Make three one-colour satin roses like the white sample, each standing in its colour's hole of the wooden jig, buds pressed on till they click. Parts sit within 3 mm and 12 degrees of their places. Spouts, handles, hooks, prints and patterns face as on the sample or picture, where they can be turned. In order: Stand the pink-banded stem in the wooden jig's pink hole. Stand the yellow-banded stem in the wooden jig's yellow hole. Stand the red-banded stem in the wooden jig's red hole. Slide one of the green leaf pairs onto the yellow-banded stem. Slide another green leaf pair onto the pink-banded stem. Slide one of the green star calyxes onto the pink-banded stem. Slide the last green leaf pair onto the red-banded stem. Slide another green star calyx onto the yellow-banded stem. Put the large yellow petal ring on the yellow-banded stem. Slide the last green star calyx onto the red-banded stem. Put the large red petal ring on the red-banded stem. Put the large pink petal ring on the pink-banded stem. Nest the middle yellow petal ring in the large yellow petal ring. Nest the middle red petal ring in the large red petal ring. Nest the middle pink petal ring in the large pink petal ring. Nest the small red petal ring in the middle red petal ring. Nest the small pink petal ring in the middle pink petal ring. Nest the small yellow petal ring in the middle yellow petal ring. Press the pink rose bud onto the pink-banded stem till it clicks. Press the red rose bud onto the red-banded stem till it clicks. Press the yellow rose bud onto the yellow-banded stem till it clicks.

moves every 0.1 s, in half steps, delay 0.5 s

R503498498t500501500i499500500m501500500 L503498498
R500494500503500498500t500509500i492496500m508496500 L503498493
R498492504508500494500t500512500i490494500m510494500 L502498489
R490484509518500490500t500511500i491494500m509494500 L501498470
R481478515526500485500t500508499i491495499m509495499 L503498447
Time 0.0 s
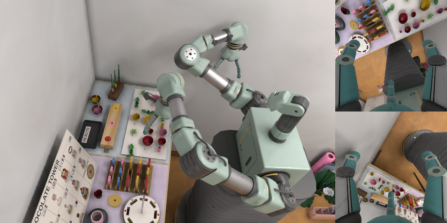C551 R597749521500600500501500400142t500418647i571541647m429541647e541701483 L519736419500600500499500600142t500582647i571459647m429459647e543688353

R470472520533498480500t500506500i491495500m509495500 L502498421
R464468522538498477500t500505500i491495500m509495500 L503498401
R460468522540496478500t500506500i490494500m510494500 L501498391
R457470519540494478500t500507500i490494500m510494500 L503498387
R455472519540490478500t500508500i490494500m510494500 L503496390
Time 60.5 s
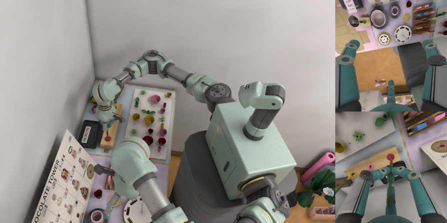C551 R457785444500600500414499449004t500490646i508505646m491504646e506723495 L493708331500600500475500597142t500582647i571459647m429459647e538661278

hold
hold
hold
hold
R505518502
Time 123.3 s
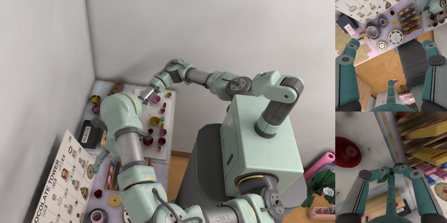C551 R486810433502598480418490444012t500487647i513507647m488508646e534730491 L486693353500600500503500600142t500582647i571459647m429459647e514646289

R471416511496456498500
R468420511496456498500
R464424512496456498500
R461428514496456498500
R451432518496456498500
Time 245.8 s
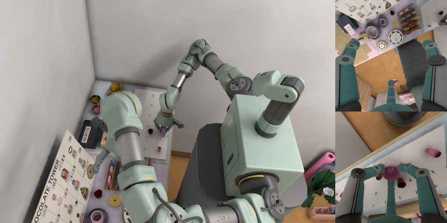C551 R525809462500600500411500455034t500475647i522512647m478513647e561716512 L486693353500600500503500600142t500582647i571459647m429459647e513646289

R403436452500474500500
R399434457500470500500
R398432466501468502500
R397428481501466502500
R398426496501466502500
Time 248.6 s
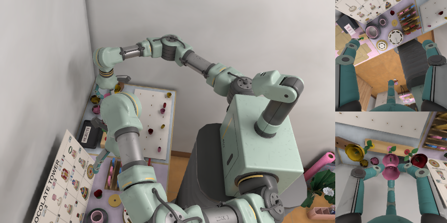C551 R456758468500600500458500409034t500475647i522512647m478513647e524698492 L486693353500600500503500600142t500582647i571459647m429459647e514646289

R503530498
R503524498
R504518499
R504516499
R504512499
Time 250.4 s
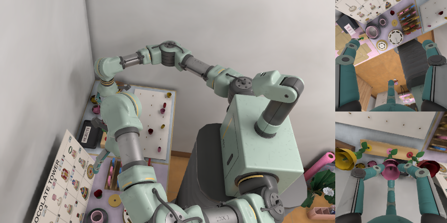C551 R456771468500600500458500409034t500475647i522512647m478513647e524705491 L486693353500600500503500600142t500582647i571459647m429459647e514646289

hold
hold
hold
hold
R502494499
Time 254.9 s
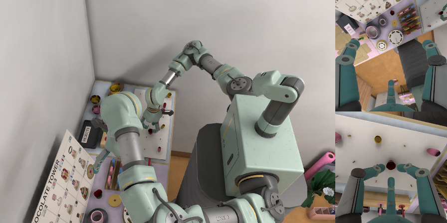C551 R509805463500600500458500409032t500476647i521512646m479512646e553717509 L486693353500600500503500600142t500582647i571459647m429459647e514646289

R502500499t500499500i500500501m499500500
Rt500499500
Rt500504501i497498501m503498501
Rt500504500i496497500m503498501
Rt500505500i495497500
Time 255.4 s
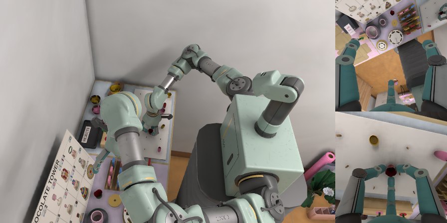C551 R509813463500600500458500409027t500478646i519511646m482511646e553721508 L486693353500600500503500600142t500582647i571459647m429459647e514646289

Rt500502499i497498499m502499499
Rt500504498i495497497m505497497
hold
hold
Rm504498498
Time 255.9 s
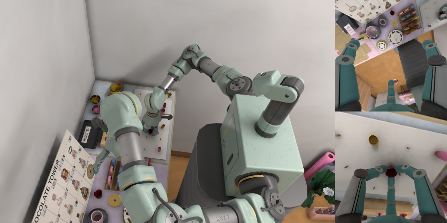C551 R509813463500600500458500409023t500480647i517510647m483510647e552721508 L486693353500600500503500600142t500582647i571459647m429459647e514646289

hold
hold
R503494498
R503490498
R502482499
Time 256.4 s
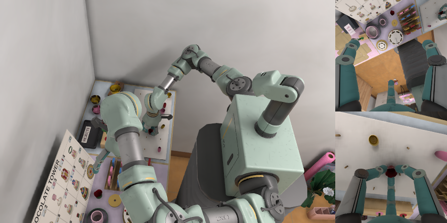C551 R509813463500600500458500409022t500481647i516510647m483510646e552721508 L486693353500600500503500600142t500582647i571459647m429459647e514646289

R502476499
R499464498
R495454494500502500500
R481440491500504500500
R467430485500508500500
R445418479500514500500
R429410470500518500500
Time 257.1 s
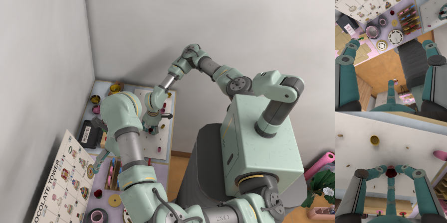C551 R509811463500600500458500409022t500481647i516510647m483510646e553720508 L486693353500600500503500600142t500582647i571459647m429459647e514646289

R416406467500522500500
R412404465500524500500
R410404465500526500500
R410404465500526500500
R411404466500526500500
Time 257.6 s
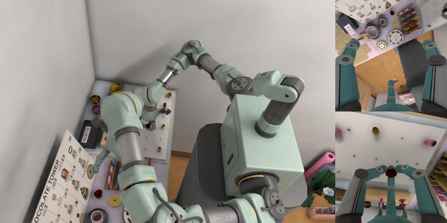C551 R502797460500600500453500412022t500481647i516510647m483510646e548713507 L486693353500600500503500600142t500582647i571459647m429459647e514646289

R412404465500524500500
R412408465500522500500
R418414466501520502500
R426426470501516502500
R439438475501510502500
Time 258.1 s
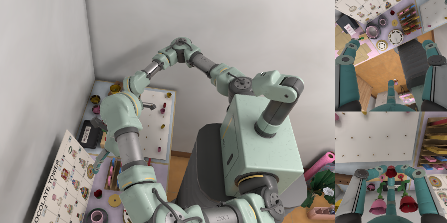C551 R484778454500600500439500421022t500481647i516510647m483510646e535707501 L486693353500600500503500600142t500582647i571459647m429459647e514646289

R457460482500506500500
R475478489
R489494495
R498500497
hold
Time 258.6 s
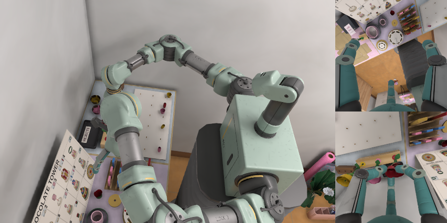C551 R465759447500600500427500432022t500481647i516510647m483510646e521696490 L486693353500600500503500600142t500582647i571459647m429459647e514646289

hold
hold
hold
hold
hold
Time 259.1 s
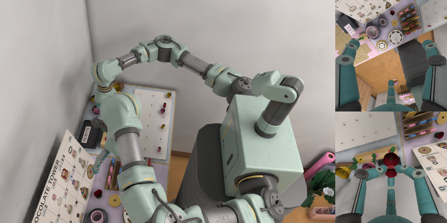C551 R458755445500600500425500434022t500481647i516510647m483510646e517694485 L486693353500600500503500600142t500582647i571459647m429459647e514646289

hold
hold
R504496499
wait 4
R502498499
hold
hold
hold
R504502499
R504510499
R503528500500498500500
R502544499
R502552499500496500500
R502550499
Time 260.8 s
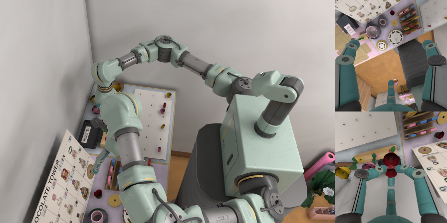C551 R458755445500600500425500434022t500481647i516510647m483510646e517694485 L486693353500600500503500600142t500582647i571459647m429459647e514646289

R502538499501496502500
R502528499
R502518503
R504512509
R504508509500500500500
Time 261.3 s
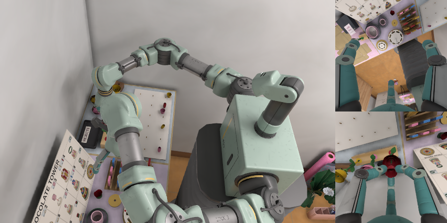C551 R459762445500600500426500433022t500481647i516510647m483510646e517698485 L486693353500600500503500600142t500582647i571459647m429459647e514646289

R503504508
R502502503
hold
hold
hold
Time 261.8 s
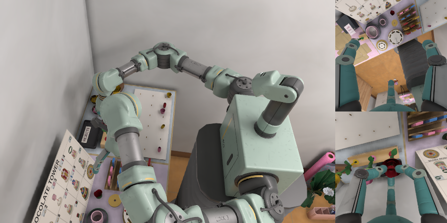C551 R458769446500600500427500432022t500481647i516510647m483510646e518703485 L486693353500600500503500600142t500582647i571459647m429459647e514646289

Rt500502499i498498499m502498499
Rt500499500i499500500m501500500
Rt500498500i501501500m499501500
Rt500497500i503502500m497502500
Rt500496500i504502500m496502500
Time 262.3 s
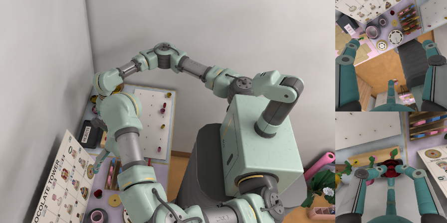C551 R458770447500600500427500432022t500481647i516510647m483510646e518703485 L486693353500600500503500600142t500582647i571459647m429459647e514646289

hold
Rm498501500
hold
R503496498
R503494498
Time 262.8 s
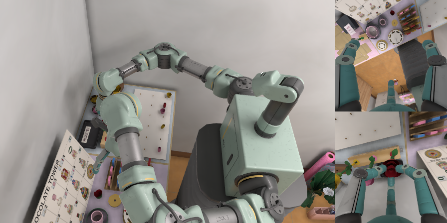C551 R458770447500600500427500432025t500479647i518510647m482510646e518703485 L486693353500600500503500600142t500582647i571459647m429459647e514646289

R504488499
R504482499
R511472505
R521462512
R540466528500502500500
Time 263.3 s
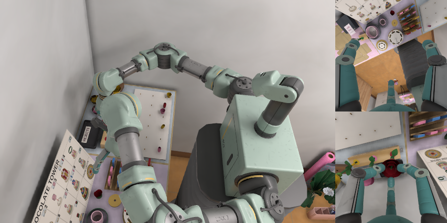C551 R458770447500600500427500432032t500476647i521512647m479512646e518703485 L486693353500600500503500600142t500582647i571459647m429459647e514646289

R563484545
R581510560500504500500
R591532567
R594548570500504500500
R595554572500504500500
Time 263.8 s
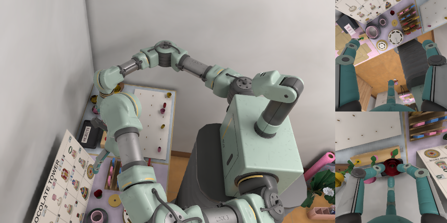C551 R460765448500600500427500432032t500476647i521512647m479512646e520700488 L486693353500600500503500600142t500582647i571459647m429459647e514646289

R595556572499506498500
R596556571
R596556571500504500500
R596556571500504500500
R596556571500506500500
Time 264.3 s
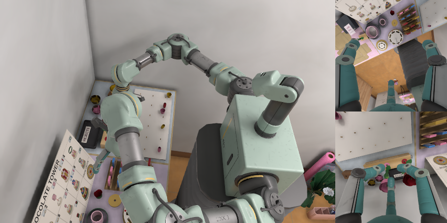C551 R476769460499600500425500433032t500476647i521512647m479512646e534701501 L486693353500600500503500600142t500582647i571459647m429459647e514646289

R595556572502506499500
R594556570
R593556569500504500500
R585554562
R576548556500504500500
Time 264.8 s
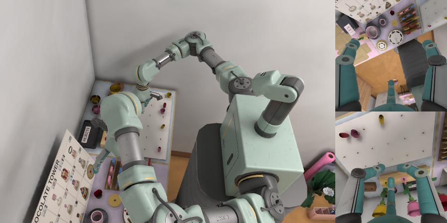C551 R497782476499600500423499436032t500476647i521512647m479512646e555705513 L486693353500600500503500600142t500582647i571459647m429459647e514646289

R558542542
R540534528
R522524513
R511512505
R504504502
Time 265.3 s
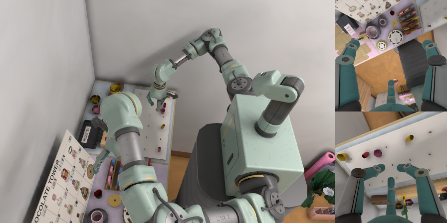C551 R517795492500600500421500439032t500475647i521512647m479512646e574703519 L486693353500600500503500600142t500582647i571459647m429459647e514646289

R502500499
hold
hold
hold
hold
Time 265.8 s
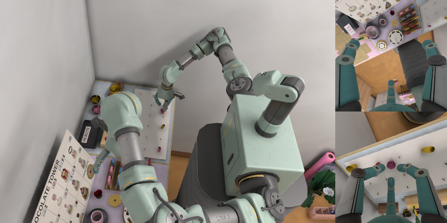C551 R525803499500600500420500440032t500475647i521512647m479512646e579703519 L486693353500600500503500600142t500582647i571459647m429459647e514646289

hold
R500496497
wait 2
R500502497
R500510497
R499526496
R499538496
R499540496
R500534497t500501499i499499499
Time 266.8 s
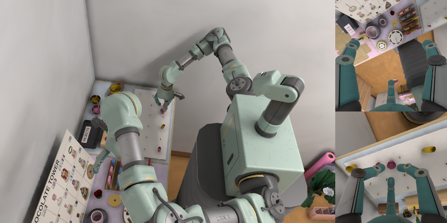C551 R525803499500600500420500440032t500475647i521512647m479512646e578703519 L486693353500600500503500600142t500582647i571459647m429459647e514646289

R502522499t500504499i495497498m504498499
R503512498t500502500i499499500m502499500
Rt500503499i496498499m504498499
R503500498t500499500i501501500m499500500
Rt500500501i501501500m499500500
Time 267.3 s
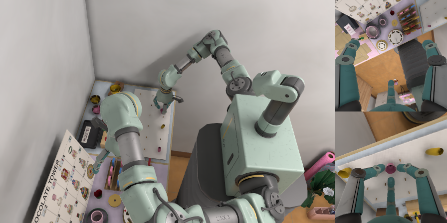C551 R524810498500600500420500440032t500476647i521512647m479512646e576706518 L486693353500600500503500600142t500582647i571459647m429459647e514646289

Rt500503501i498499501m502499501
hold
Rt500506499m504498500
Rt500501500i499499500m501500500
Rt500504498i495497497m505497497
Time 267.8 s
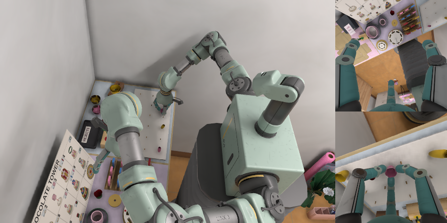C551 R524813498500600500420500440027t500478646i518511646m481510646e574708518 L486693353500600500503500600142t500582647i571459647m429459647e514646289

hold
Rt500505498i494497497
Ri495497498m505497498
hold
hold
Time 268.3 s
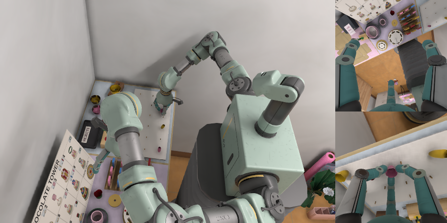C551 R524813498500600500420500440023t500481647i517510647m483510647e574708518 L486693353500600500503500600142t500582647i571459647m429459647e514646289

R502494499
R502490499
R502484499
R502476499
R500466497
R496458495
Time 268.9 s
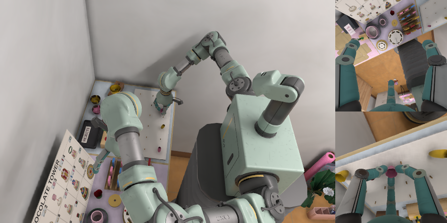C551 R524813498500600500420500440022t500482647i516510646m483510646e574708518 L486693353500600500503500600142t500582647i571459647m429459647e514646289

R485448489
R470440482
R449432475
R431428466500498500500e455494493
R418426459
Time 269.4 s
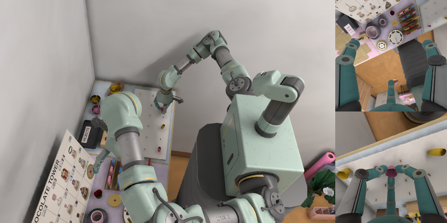C551 R524810498500600500420500440022t500482647i516510646m483510646e576706518 L486693353500600500503500600142t500582647i571459647m429459647e514646289

R408424456
R407424454500498500500
R405424455500498500500
R407426454
R405426455500498500500
